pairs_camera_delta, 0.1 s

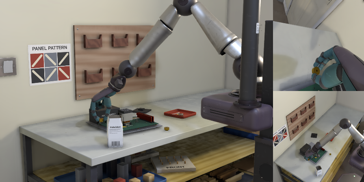R -149 113 1575, 1 97 24, -100 -1 5, 16, tips 16 31 124, 23 62 126, 6 62 125, -10 40 59, -21 40 54. Base. Camera 445, 0 -99 -17

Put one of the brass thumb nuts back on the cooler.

position x=+37 y=-24 z=+25 rotation rx=-0.1 ry=+0.0 rz=-0.1 grip=-15 thumb thumb_x=+1 thumb_y=+10 thumb_z=-3 index index_x=+0 index_y=-4 index_z=-1 middle middle_x=+0 middle_y=-5 middle_z=-2 ring ring_x=+0 ring_y=+1 ring_z=-1 little little_x=+0 little_y=+1 little_z=-1 | base forward=+0 left=+0 turn_left=+0.0
